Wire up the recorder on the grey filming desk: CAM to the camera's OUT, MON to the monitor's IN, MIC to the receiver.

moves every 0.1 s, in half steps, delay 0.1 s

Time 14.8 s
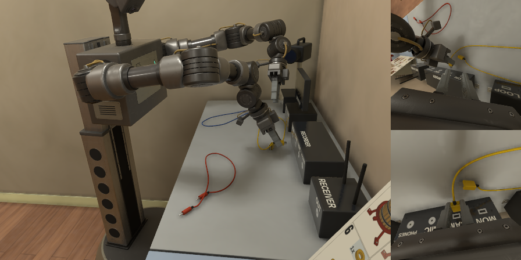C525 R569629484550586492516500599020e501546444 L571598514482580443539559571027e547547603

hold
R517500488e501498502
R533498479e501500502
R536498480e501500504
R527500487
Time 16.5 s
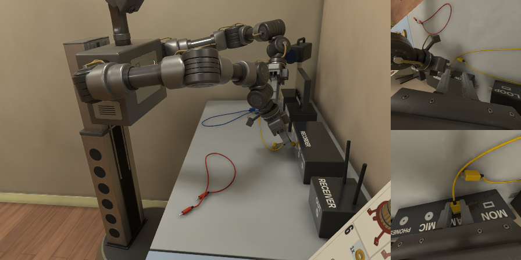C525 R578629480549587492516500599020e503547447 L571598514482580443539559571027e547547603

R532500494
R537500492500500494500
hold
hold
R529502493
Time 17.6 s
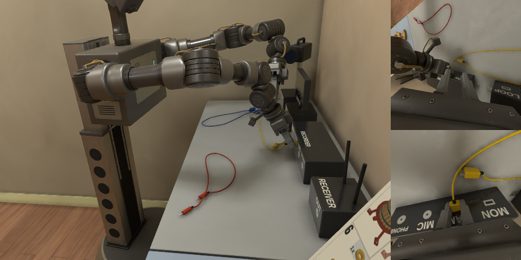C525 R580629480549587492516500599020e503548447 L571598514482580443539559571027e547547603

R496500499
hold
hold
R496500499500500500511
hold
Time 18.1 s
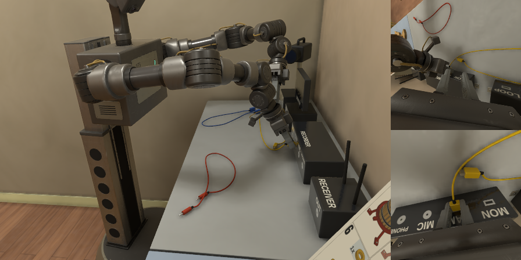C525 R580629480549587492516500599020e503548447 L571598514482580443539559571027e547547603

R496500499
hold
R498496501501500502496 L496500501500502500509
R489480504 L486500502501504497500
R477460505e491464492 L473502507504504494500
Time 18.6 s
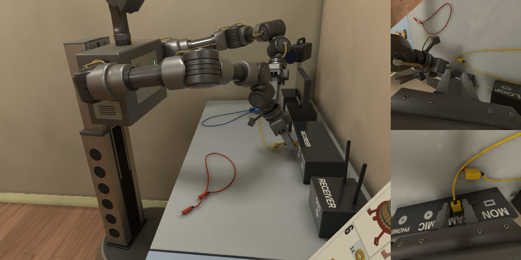C525 R579629480549587492516500599030e503547446 L571598514482580443540559571027e547547603

R461446510499498503500 L457500510506506492500
R447444517496492506500 L447500513508508491500
R429454527494486513500 L445500513508510491500
R416466532494480519500 L451500512508510491500
R409480536494476521500e488460502 L457500510508508493500
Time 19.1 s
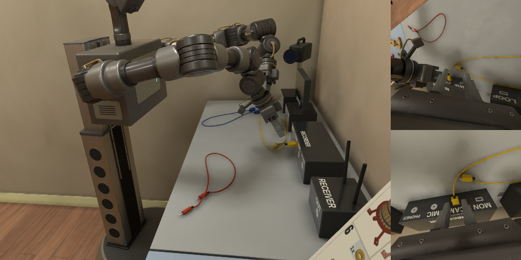C525 R568618483546589492511503599027e500537444 L560598516484584449547552571036e546547608

R411490535494476521500 L461500509506508494500
R422496532494480519500 L466500507505506496500
R437498527495484516500 L473502507505506496500e497484505
R456500520497488511500 L480502504e496478501
R470500512499492509500 L486500502502502499500e496480501
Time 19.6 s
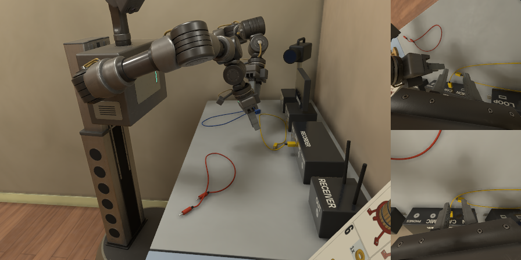C525 R548614491533594494492509599027e497530445 L551598518486588454554546570036e546545609

R483500506 L490500501502502499500
R492500502501498502500
hold
hold
hold
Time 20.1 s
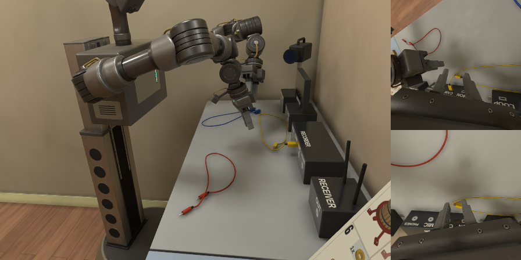C525 R544614493529596495488509599027e497529445 L549598518486588456556544570036e546542609

B500500496
R500500500 B500500489
B500500481
B500500473
B500500465
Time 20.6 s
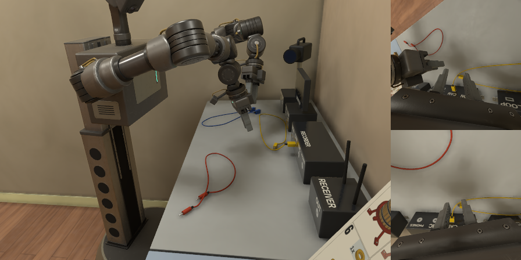C525 R541614486529596494493509599027e492529441 L548598512483588456559544567036e549542602

R499500498 L499500498 B500500458
B500500452
L499500496 B500500447
R497500499 B500500440
B500500435
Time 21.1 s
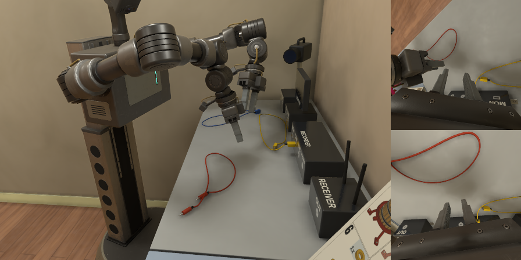C525 R528615464527596488512509599027e471529428 L539599487475588460571544555036e557542576

B500500430
B501500425
R497498499 L497498499 B501500424
B500500420
B500500419
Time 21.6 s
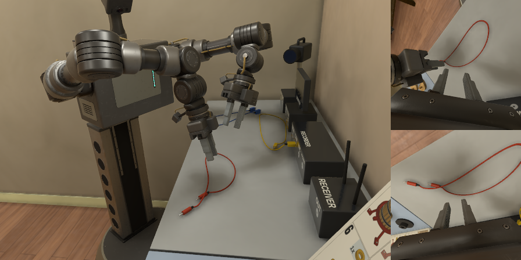C525 R500615436523596481539509592027e436529418 L518599455465588469583544533036e560542536

B500500416
B500500416
R500500500 B500500416
B501500419
B501500419
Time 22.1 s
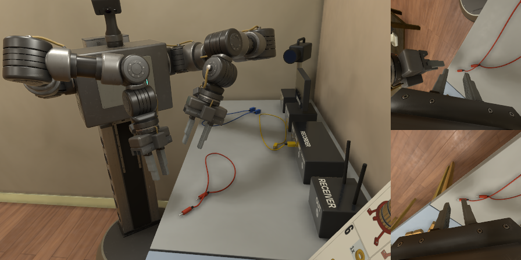C525 R466614417517596476563509577027e403529417 L488598430458588480589544508036e553542500

B500500423
B500500425
B500500429
B501500434
B500500439
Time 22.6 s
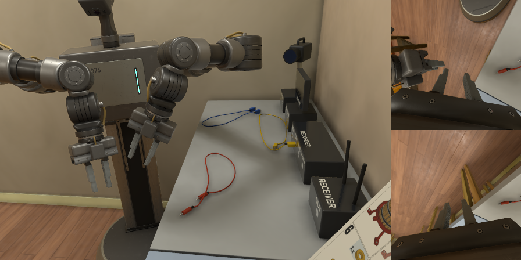C525 R425614408509596472584508554027e361529429 L450598414454588494588544481036e530542457

L503500501 B500500445
R503500501 B500500451
B501500459
B500500465
R502500499 B500500473
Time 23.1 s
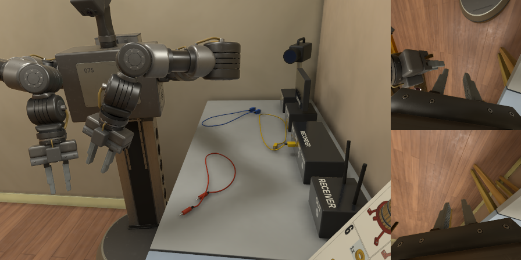C525 R402614408504596471591508540027e345529438 L428598410453589501583544466036e516542441

L503500501 B500500480
R503498501 B500500488
L504500499 B502500496
B510500500
B524501500
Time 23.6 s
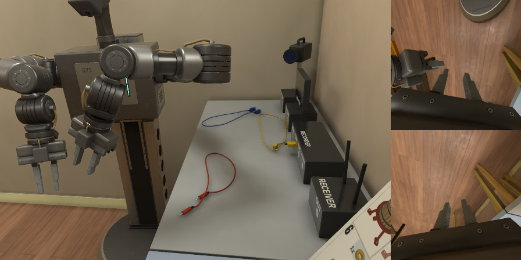C525 R395614409502595470593509535027e338529443 L422598410454589503581544462036e509542434

B539500499
B550500497
B553500497
R499502498 B551500498
B542500498
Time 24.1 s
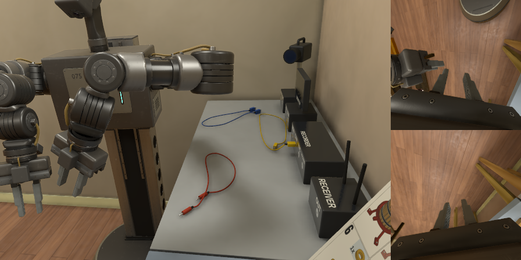C525 R394615384502596471593508535027e337529422 L420599385454588504581544462036e508542414

B528500499
B513500500
B502500503
B499500510
B499500517
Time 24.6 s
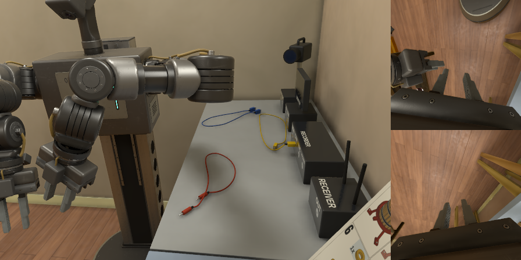C525 R393615375502596471593508535027e336529409 L419599376454588504581544462036e507542400

B500500524
R503502495 L503502497 B500500529
R502500499 B500500534
L501498504 B500500539
R501498504 B500500545
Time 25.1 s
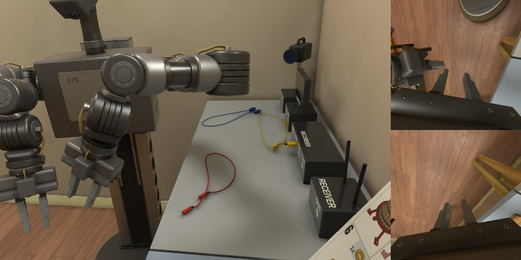C525 R407615373505596471589509544027e345529403 L433599377453588499585544471036e516542409

B500500550
B500500554
R502500499 L502500499 B500500560
B500500564
B500500569
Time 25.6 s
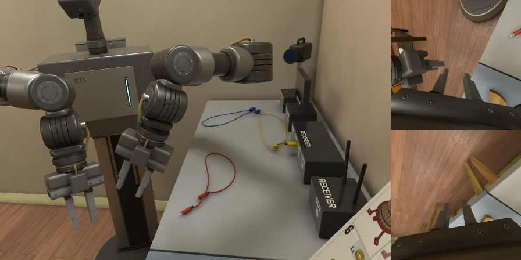C525 R436615375511596473579509561027e368529391 L460599384455588490589544488036e534542431

B500500572
B500500575
B500500578
B500500581
L501498502500498500500 B499500583
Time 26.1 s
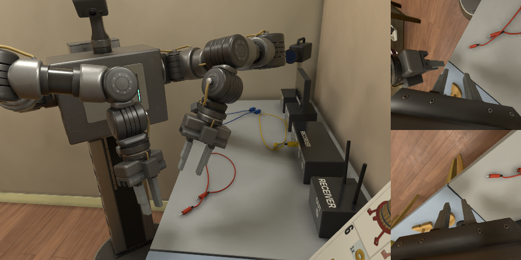C525 R473615386518596477558509581027e402529383 L494599401459588477589544514036e552542466

B499500584
R501498502 L499500503 B500500586
L499500503 B500500586
B500500585
B500500584
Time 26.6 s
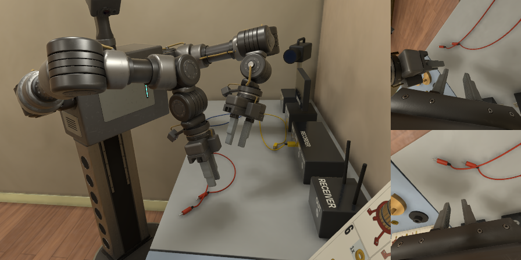C525 R509614411524596484530509595027e443529386 L525599433469588465579544542036e559542512

B500500584
B500500583
B500500580
B500500578
B500500575
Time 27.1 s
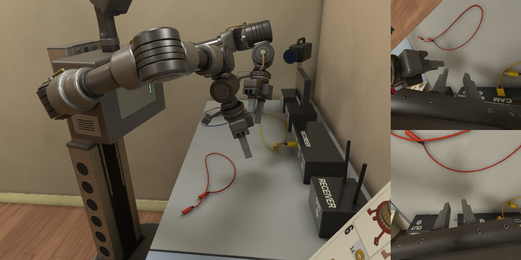C525 R537614449529596493496509600027e487529405 L545599474482588457561544566036e548542565

B500500574
B500500569
B500500566
R499500498 L499498498 B500500560
B500501557
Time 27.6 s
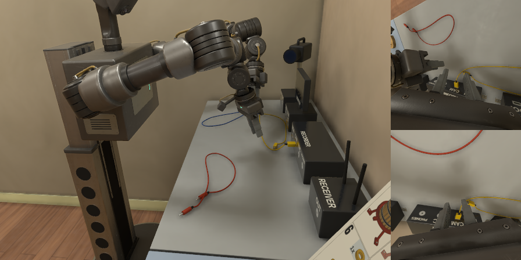C525 R548614480529596500473509596027e508529423 L550599506493588454543544578036e534542592

B500501551
L499500498 B499501546
B499501540
B500501536
B500501530
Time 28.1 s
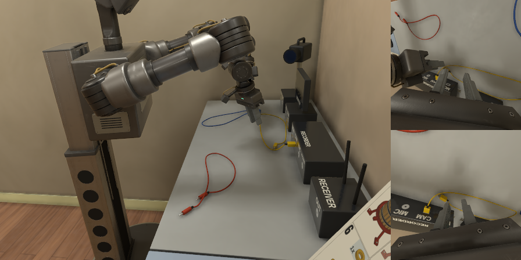C525 R552614504529596505456509589027e523529442 L548598530501588453529544585036e516542613

R499500498 B500501523
L499500498500502500500 B500501517
R499500496 L499500496 B500501511
hold
hold
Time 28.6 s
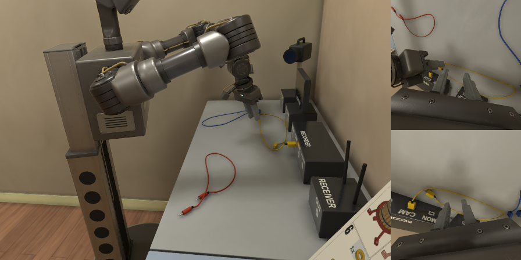C525 R552614513529596507450509586027e528529451 L546598539504588453524545586036e508542621

hold
hold
hold
R508500485497490503500 B500500500
R517502469492480509500
R526504458490472514500
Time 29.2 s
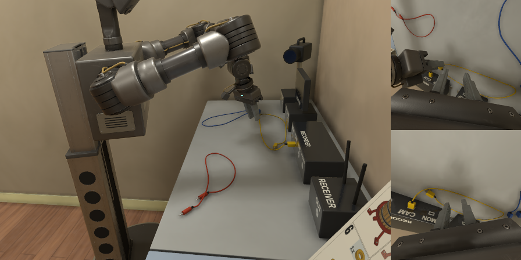C525 R552615512528596507448509585027e528529450 L546599539504588453524544586036e508542621

R530504450488468516500
R532504450488466516500
R530508450490466516500
R528520451490466516500
R528532451492468515500
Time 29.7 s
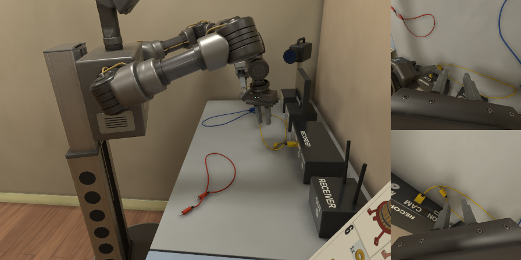C525 R560616499512599503424507564027e528531443 L546598539504588453524544586036e508542621

R526540458494472513500
R522540465495476512500e506518504
R515534474496480508500
R509526482497486505500
R505514490
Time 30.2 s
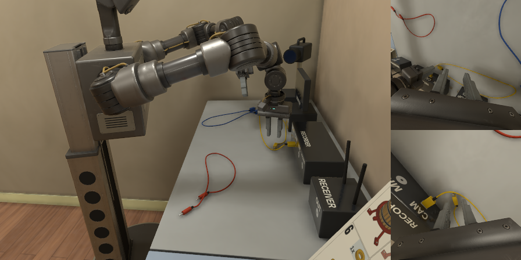C525 R566625490501600500412501547027e530535443 L547599539504588453524544586036e508542621

R503504497
hold
hold
hold
hold
R500516500
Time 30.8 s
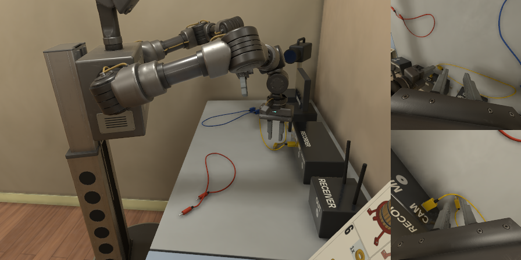C525 R567627489500600500410500545027e530536444 L546599539504588453524544586036e508542621

R500534500
R499544503
R499540503501500502500
R500532500
R500524500500498500473
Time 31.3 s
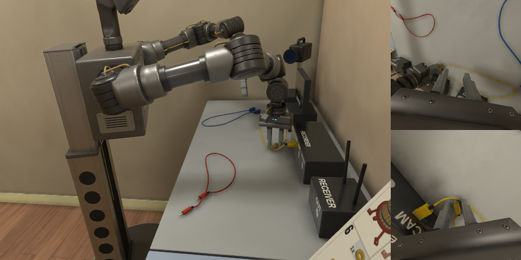C525 R566636490500600500410500545027e532542444 L547599539504588453524544586036e508542621

R500512500
R500504500500500500500
hold
hold
hold
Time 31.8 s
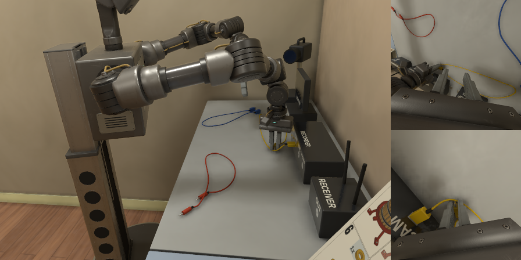C525 R567637490500600500410500544011e532544445 L546598539504588453524544586036e508542621

R498496501 L502500499
R498470501 L508504498496502499500
R499438504501496497500 L515508495489504497500
R495414518510478493500e482434478 L523510495484504495500
R489408537517458486500e479434467 L528512495479506494500
R491424551522442478500e481450460 L531514492477506493500
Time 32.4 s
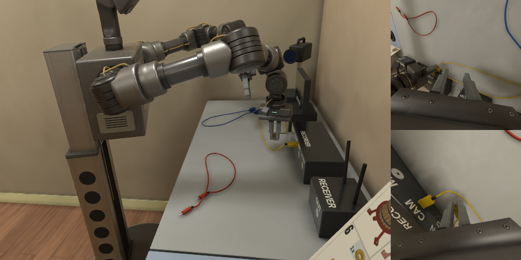C525 R566625492503600504406501535011e530536443 L550600538505584446527551582036e507546622

R498450559524436471500 L533514491477506493500
R508472563524430465500 L534514493479504494500
R510484562521432462500 L532514494481504494500
R511492561519432456500 L527512493483504493500
R511494560516434453500 L523510495484504495500
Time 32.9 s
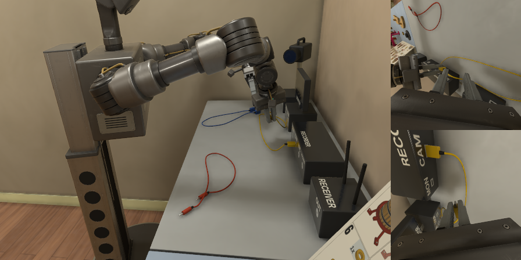C525 R567615509523592533408531476011e527531432 L559604536506572430534564569036e507557625

R512494557514438451500e502518480 L520508496486504494500
R512496557511442450500e504520486 L520506496488504495500
R510498549508452453500e505522490 L516506497491502497500
R509498539505462458500e505524490 L513504496491502497500
R505496530504472467500e504520492 L510504497492502496500
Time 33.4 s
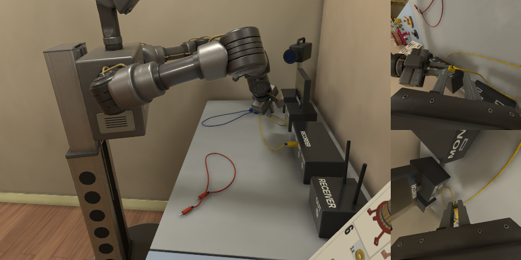C525 R569614521536577553444563446011e528535429 L563606535506564424538569561036e507561625

R505498522503480476500e503514497 L508502498493500498500
R502498512502490487500 L504502499496500499500
hold
R500500500
hold
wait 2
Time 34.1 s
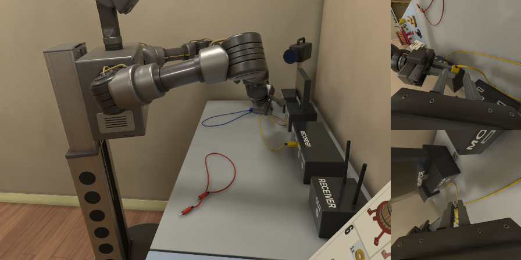C525 R570613525540571559460571442011e529538428 L565606535507561421540571558036e507563625

L501512483
L503522465
L504528459500502500500
L503526463
L502522472
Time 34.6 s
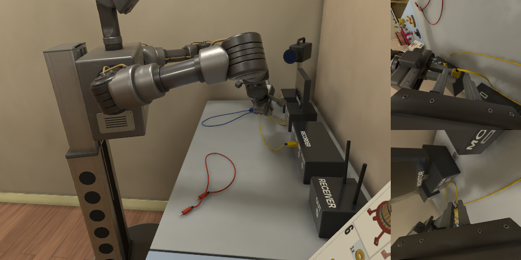C525 R570613525540571559460571442011e529538428 L565611528506561421540571558036e509566622

L500514481
L501508491
hold
L500500500
L498498501499500498464
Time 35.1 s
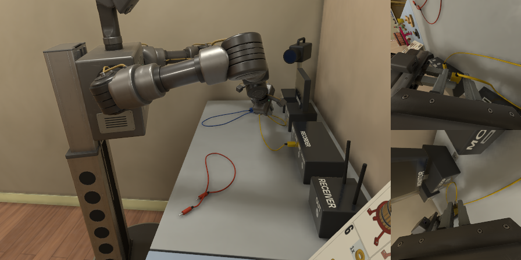C525 R570613525540571559460571442011e529538428 L566613525506561421540571558036e510568618

hold
L500500500
L499498498500500500500
hold
hold
R498500501500500500516
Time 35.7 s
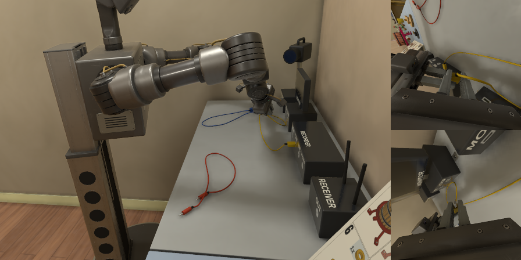C525 R570613525540571559460571442011e528538428 L565613525507561421540571558020e510568619

hold
hold
hold
R496490493
R484472478 L500500500
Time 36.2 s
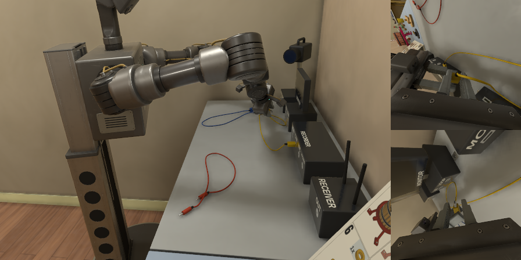C525 R570613525540571559460571442027e528538428 L565613525507561421541571558020e510568619

R476456464
R471446455
R469448457 L502500514506498498500
R474456464e473462462 L511502541515494495500
R481466473 L520502567523490495500
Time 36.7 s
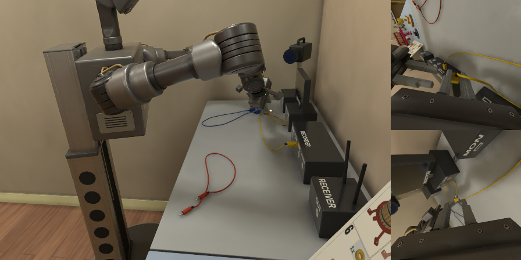C525 R564602515540570559460571442027e522529417 L566613527508563423541569560020e510566620

R485474480 L525502582529486493500e491450524
R490484489 L528502592532484490500
L528502594532484490500
L528502594532484490500
R500500500 L528500594532482488500
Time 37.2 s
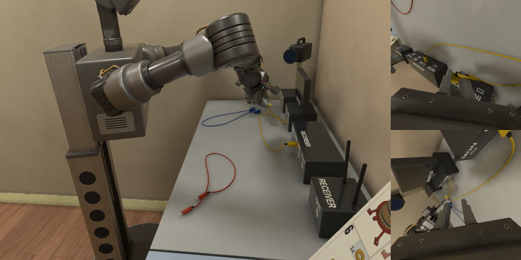C525 R561597512540571559460571442027e520526414 L572614548522579443536548580020e507556625

R500500500 L529498596532482488500
L526498594532482488500
L526502593531484486500e488472514
L528508594531484484500e487478517
L530520591527484485500
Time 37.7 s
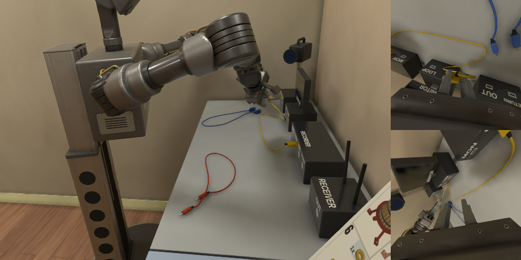C525 R561597512540571559460571442027e520526414 L578614570536587467528523593020e504550629

L530540579524484488500
L527554563520486489500
L522556541514492491500
L514546525509496495500
L509534516505496496500
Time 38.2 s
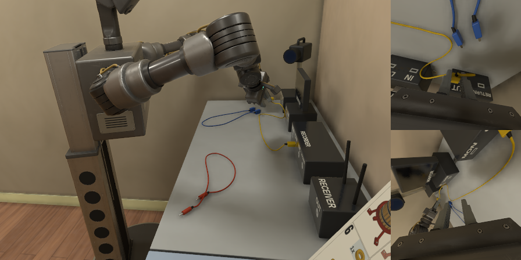C525 R561597512539571559460571442027e520526414 L585624588548587489518503598020e503553631

L507520508
L503510503
hold
hold
hold
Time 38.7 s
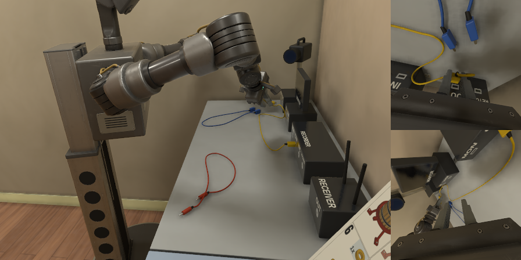C525 R561597512540571559460571442027e520526414 L587629590549587492517500599020e504556631

hold
L518500505
L537502509
L540504506502500499500
L532502502
L523500499
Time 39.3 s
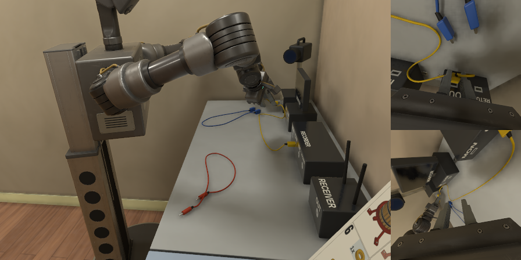C525 R561597512540571559460571442027e520526414 L592630591549587492517500599020e506557627

L516498499
L514500498
L516500497
hold
L508500498499500498500
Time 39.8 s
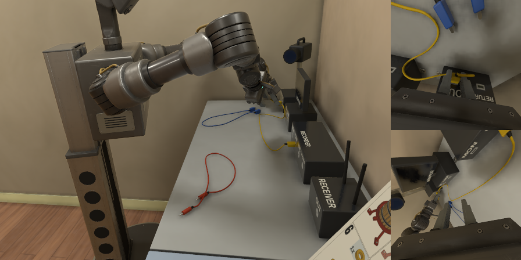C525 R561597512540571559460571442027e520526414 L596630591549587492517500599020e508558623

L506500498
hold
hold
L515500495e503494491
L523500495499500498500
